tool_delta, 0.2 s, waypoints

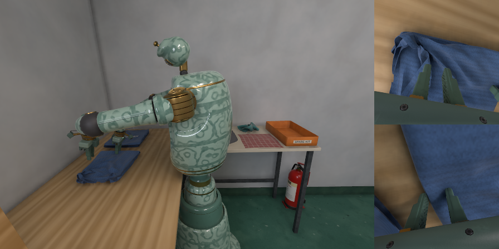R -496 526 1097, -25 97 1, -4 0 -100, 30. L -550 444 872, -21 97 13, 3 -13 99, 20. Base. Camera 1357, -1 31 95, 100 4 0

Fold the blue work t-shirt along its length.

R501498501501500500487 L501499501500499500500
